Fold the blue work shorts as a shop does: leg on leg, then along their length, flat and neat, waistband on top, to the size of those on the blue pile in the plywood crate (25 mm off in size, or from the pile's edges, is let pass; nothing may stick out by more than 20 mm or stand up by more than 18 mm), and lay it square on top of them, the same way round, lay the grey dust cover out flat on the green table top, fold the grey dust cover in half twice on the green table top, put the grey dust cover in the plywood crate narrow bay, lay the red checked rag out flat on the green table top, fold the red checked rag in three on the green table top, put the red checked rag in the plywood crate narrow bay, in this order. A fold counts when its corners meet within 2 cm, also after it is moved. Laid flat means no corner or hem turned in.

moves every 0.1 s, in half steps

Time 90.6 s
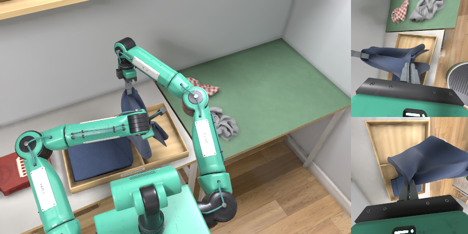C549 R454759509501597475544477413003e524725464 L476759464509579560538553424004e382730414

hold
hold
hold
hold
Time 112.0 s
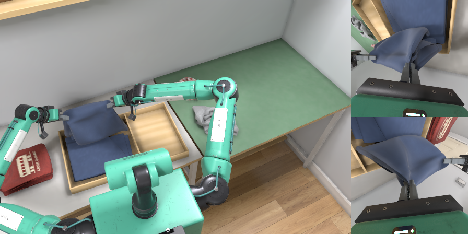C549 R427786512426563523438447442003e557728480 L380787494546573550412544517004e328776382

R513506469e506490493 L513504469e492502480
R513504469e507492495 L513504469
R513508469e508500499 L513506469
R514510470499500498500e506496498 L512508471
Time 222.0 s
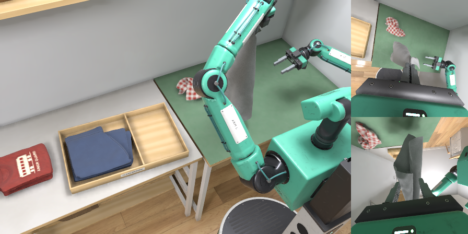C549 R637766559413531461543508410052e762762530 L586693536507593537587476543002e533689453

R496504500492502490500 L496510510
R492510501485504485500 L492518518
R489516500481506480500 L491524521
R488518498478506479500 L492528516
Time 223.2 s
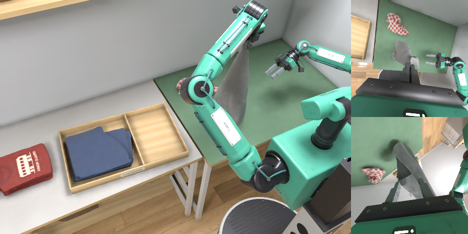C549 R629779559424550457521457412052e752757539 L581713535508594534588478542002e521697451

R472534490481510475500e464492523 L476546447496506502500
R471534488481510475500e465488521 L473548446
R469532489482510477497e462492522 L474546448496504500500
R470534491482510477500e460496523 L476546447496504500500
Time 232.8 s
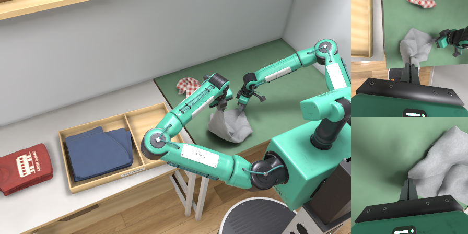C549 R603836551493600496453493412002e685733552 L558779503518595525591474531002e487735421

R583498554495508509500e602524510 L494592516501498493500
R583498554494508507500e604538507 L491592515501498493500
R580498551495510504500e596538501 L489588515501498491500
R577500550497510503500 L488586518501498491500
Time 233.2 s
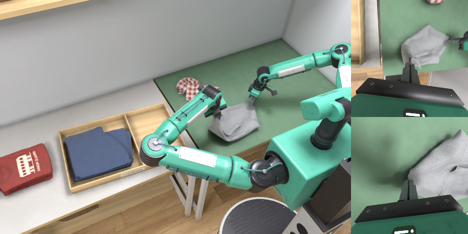C549 R620836563487599493448487415002e707739553 L556798507523594525589469533002e485744421

R575498551497510503500 L487586516501498491500e494540502
R574500549497512503500 L487586516499498492500e497536508
R574500547496512502500 L487582516499498492500e498538510
R574500549496512502500 L487586516498498490500e502542514
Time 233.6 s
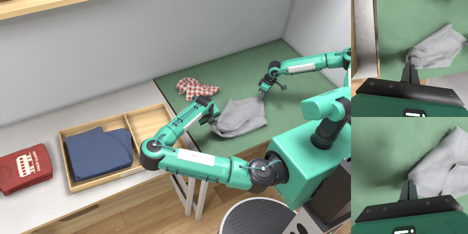C549 R634836572485598491443484420002e722741551 L553814510528593525587465534002e484752422

R574502547496510502500 L487584516498498490500
R568504543497510503500 L489578515499498492500
R557500537499508503500e545524488 L490566513500498494500
R544502527498506501500e530528494 L490552508
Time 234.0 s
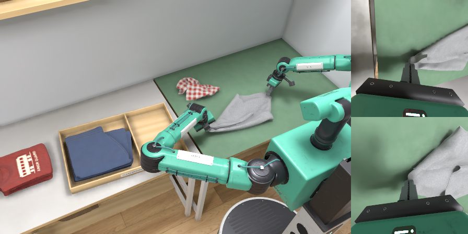C549 R648837582482598490437481424002e733746547 L550833514534591524584459535002e484760424

R532500519e519516494 L492536506500500496500
R516500508500502500500 L496518502499500498500
hold
hold
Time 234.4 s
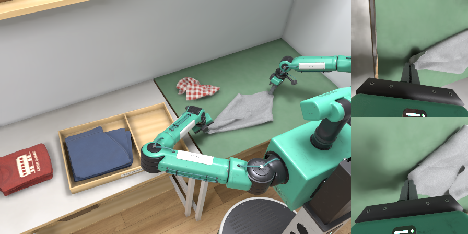C549 R651837584482598490436480425002e737748546 L549836515535591523584459536002e484762425

hold
hold
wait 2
L499498498500500500532
L499496498
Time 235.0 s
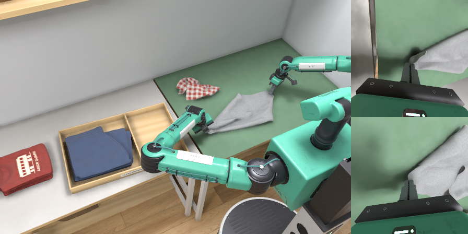C549 R651837584482598490436481425002e736748546 L549836515535591523584459535004e484762425

L497494497
L493492494
L491490493
R501498497 L492486492
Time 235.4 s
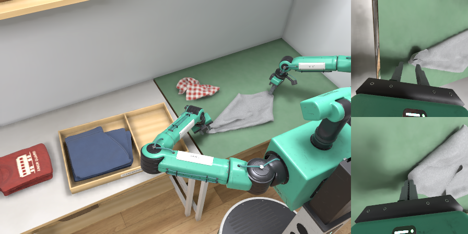C549 R651837584482598490436481425002e736748546 L548835514535591523584459536034e484762423

L501478493503504503500
L511466495507508506500
L524446495513514510500
L534432494516520513500
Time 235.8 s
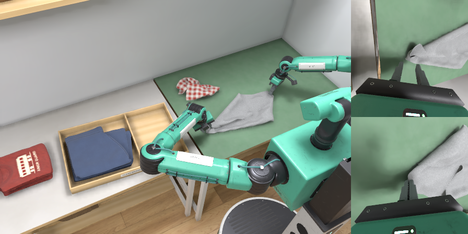C549 R651837584482598490436481425002e737748546 L550828513533591526587460529034e484759422

L537436495517524515500
L540448498518524517500e507470521
L541468500516522517500
L543484504515522520500
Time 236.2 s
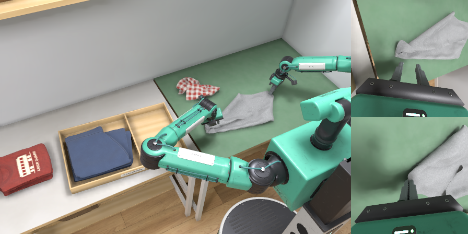C549 R651837584482598490436481425002e737749546 L558818513527591532595469509034e485754425

L545492505515522520500
L548494506515520520500
L550492510513520521500
L552492511514520522500
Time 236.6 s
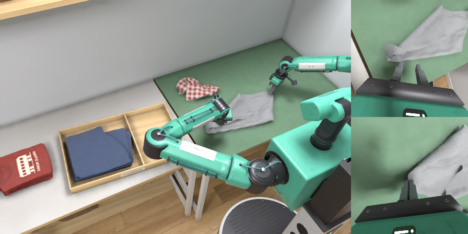C549 R651837584482598490436481425002e737748546 L568816515518591537598484492034e488751435

L553494513514520522500
L553496513513520521500
L554496515515522520500e536482567
L554496515515522520500
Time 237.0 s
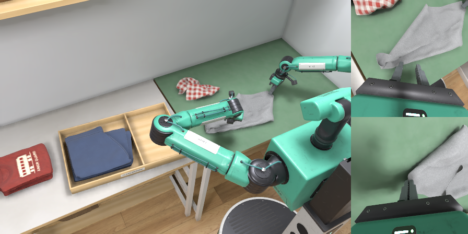C549 R651837584482598490436481425002e737748546 L579815518510589544597501477034e494748449

L554494516513520521500
L553496517513520521500
L551496520515522522500
L550496521514522522500
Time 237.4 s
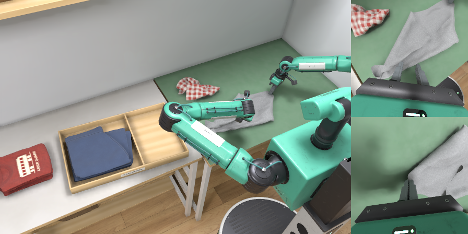C549 R651837584482598490436481425002e736748546 L590815523504585552591519463034e504745463

L545498520509518522500e554478558
L543500521507518523500
L541506522504518526500
L539510521503516527500
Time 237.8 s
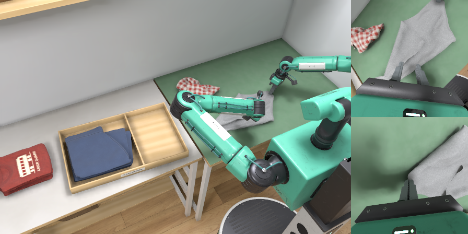C549 R652837584482598490436481425002e737748546 L599815528496583556580536453034e516741475

L538516519501516528500
L538520519501516528500
L538524519501516528500
L539530521501516530500
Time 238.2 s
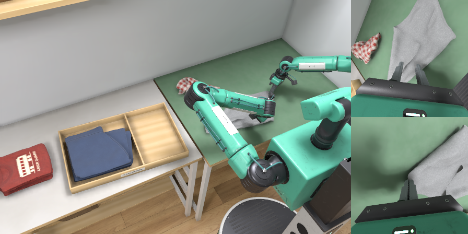C549 R651837584482598490436481425002e737748546 L607820533486581557565551444034e532739486

L539532521501516528500e580500543
L536532520501516528500
L534530519502514525500
L530528514502512521500
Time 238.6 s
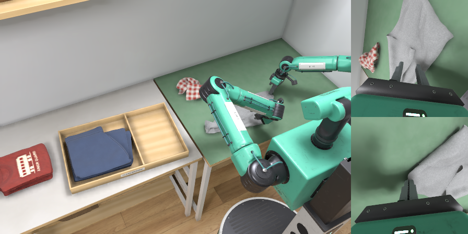C549 R652837584482598490436481425002e736748546 L615827537476577559547563438034e548740494

L522520511501510517500
L516514506500508511500
L507506501500504506500
hold
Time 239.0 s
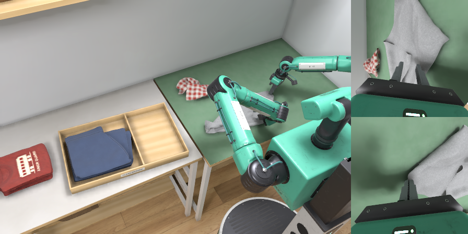C549 R652837584482598490436480425002e736748546 L619830539473574561538567436034e555741497

L499498498
hold
L499498498499500498497
L496500502497500497500
L493500509491500495493
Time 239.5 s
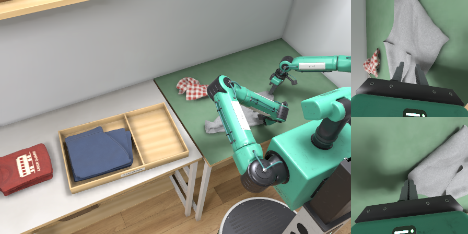C549 R652837584482598490436480425002e736748546 L619830540473575560538566435031e555741497

L490502517483500490500
L485502521479500487494
L485504521477502486500e463508489
L487504521475502487493e468508490
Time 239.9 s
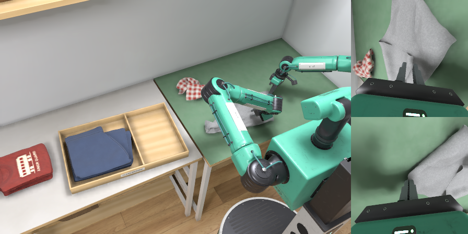C549 R651837584482598490436481425002e736748546 L616831544479583551542555428018e548743495

L491504519475502487500e471518493
L490506517474500485496e474522494
L489508515477500486500
L491508515477502486495
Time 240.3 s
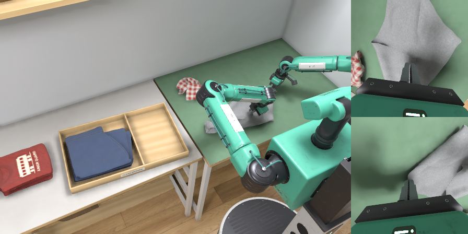C549 R651837584482598490436481425002e736748546 L614833548489594533547534418004e543746493

L492510512478502488500
L492512512483500490500
L491522510491500495500
L492532508
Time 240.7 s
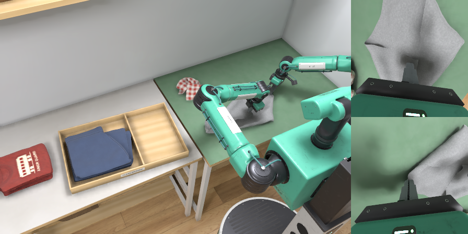C549 R651837584482598490436481425002e736748546 L612836551496598521548520415000e540752493

L494530507
L497522503
L498510501
hold
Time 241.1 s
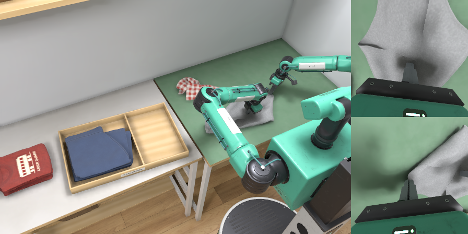C549 R651837584482598490436480425002e736748546 L611842553496598521548520415000e541755494

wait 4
L498498496
L497498497
hold
hold
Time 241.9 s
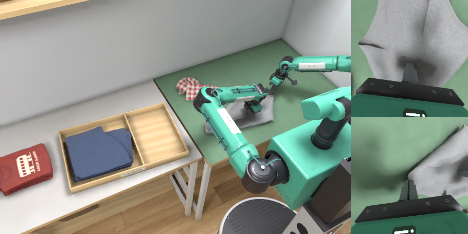C549 R651837584482598490436481425002e736748546 L611842553496598521548520415000e541755494

hold
L499500498
L499504498
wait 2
L496502506
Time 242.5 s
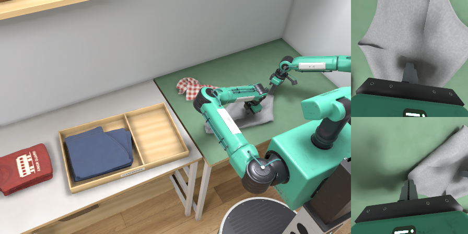C549 R651837584482598490436481425002e736748546 L611842553496598521548520415000e541756494

L492502512
L485502521e503504501
L482502529e505504502
L480502534
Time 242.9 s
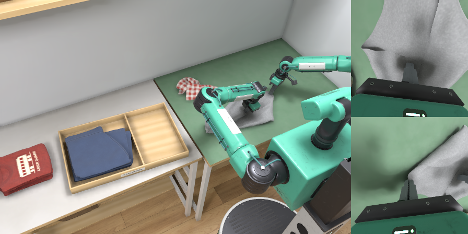C549 R652837584482598490436481425002e736748546 L609842556496598521548520415000e541756494

L479502533
L477502533
R499498498 L477502533
L478502535
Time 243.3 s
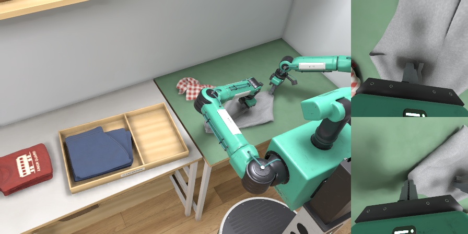C549 R651837584482598490436481425002e736748546 L605842564496598520548520415000e542758494

L479502533
L480504530
L482504525
L484502520e508506503
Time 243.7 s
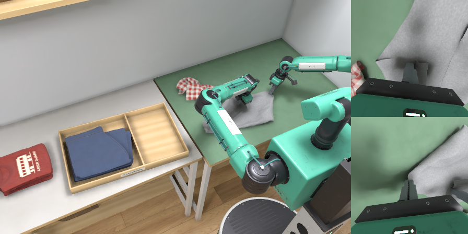C549 R652837584482598490436481425002e736748546 L601842570496598520548520415000e543760495

L488502514e508504503
Le505504502
hold
hold
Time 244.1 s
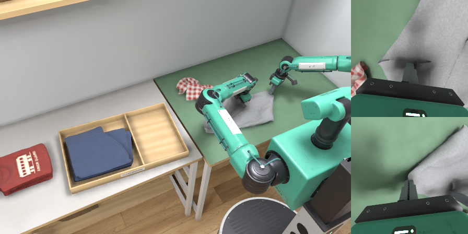C549 R651837584482598490436480425002e736748546 L600842572496598520548520415000e543759495

hold
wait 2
L495502504
L491502510
L487502516
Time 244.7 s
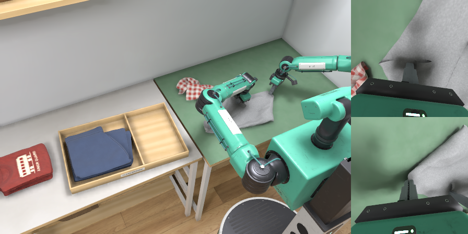C549 R652837584482598490436481425002e736748546 L599842573496598520548520415000e543760495

L483502522
L480502525
L480502525
L481502523
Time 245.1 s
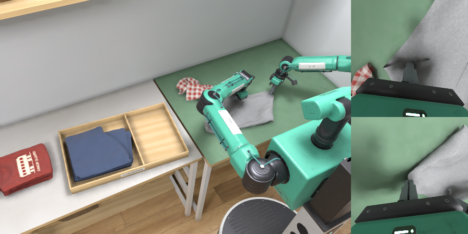C549 R652837584482598490436481425002e736748546 L596842578496598520548520415000e545762496

L484502520
L486502514
L490502508
L495502504
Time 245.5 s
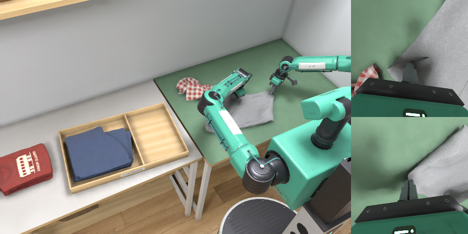C549 R652837584482598490436481425002e736748546 L593842582496598520548520415000e546763496

L496502502
hold
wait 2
L499488498
Re498502501 L498474496502500499510e500482500
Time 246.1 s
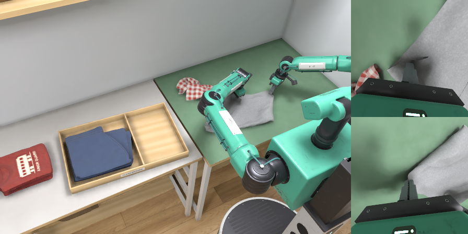C549 R652837584482598490436481425002e736748546 L593842582496598520548520415000e546763496

L502458495504500500509
L507454491509500505515
L515458483516500508500
L522470476524498512508
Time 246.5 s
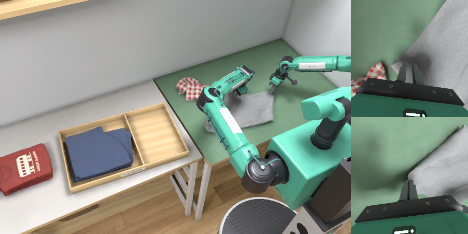C549 R651837584482598490436480425002e736748546 L595833581493596527547527416016e544755495

L527478471527498513500
L532484467528500515505
L530492468528500515500e519466503
L529500471526498515503e529474507
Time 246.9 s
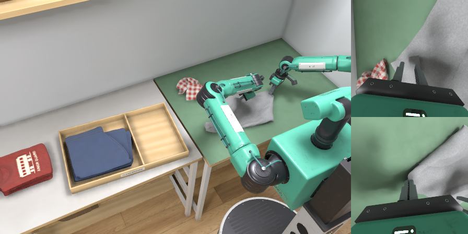C549 R651837584482598490436480425002e736748546 L601830575484588545544547424029e545747494

L524506475523498514500e530488509
L521510476520498511500e525500509
L514508481515500509500e521506509
L509506485509500507500
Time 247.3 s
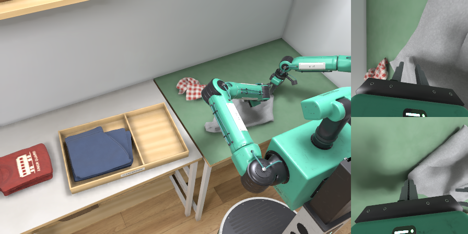C549 R652837584482598490436480425002e736748546 L606832571476578557540562432032e550745496

L505502491506500504500
hold
L499498498
hold
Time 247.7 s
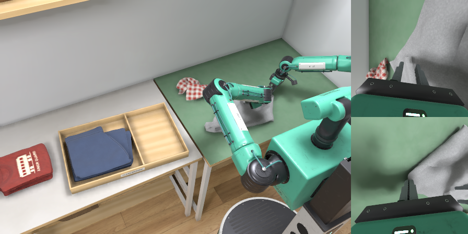C549 R651837584482598490436481425002e736748546 L606833570474576559539564434032e551745496

L499498498500498500500
L499498498498494496500
L498498501496488491503
L496498502492482486500
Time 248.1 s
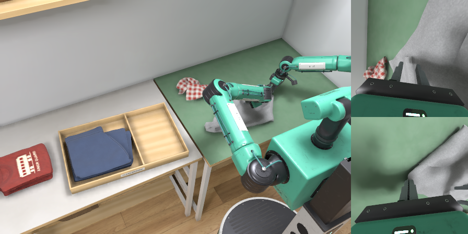C549 R652837584482598490436481425002e736748546 L606833570474579556545561435035e551746497

L495496504491474482500
L496496506491472478500
L498498505491470478500
L497498503491472478500e499520503
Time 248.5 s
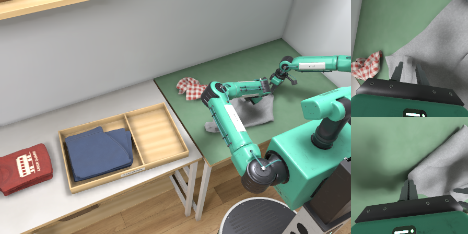C549 R651837584482598490436481425002e736748546 L606833572476586545566548443035e549750497

L500498504491472478503
L498498505492472480500
L497500503492470480500
L497500503491470478500
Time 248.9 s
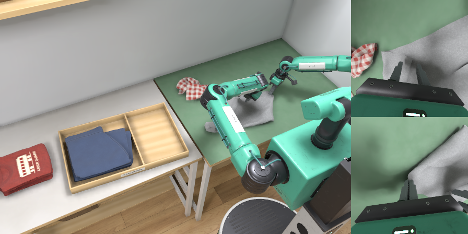C549 R652837584482598490436481425002e736748546 L605833573481592535584533456038e548754497

L497500503491472478500
L495498504490472480500
L495500504489470485500e510514504
L495502504488468486500
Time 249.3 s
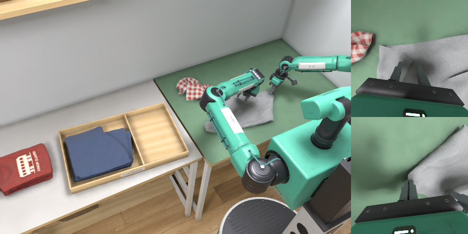C549 R651837584482598490436481425002e736748546 L605833575488596524595519474038e548757497

L496504502486468488500
L496508502486468488500
L496510502486468488500
L496512502486468488500
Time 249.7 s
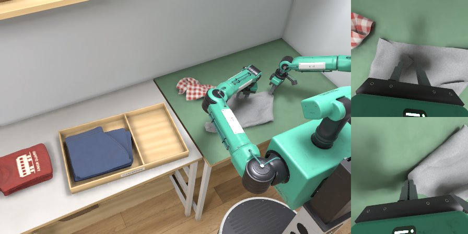C549 R652837584482598490436481425002e736748546 L604835575492599513599510492038e551761498

L496512502486468488500
L496512502487470490500
L498512501490474491500
L500508500491482493500
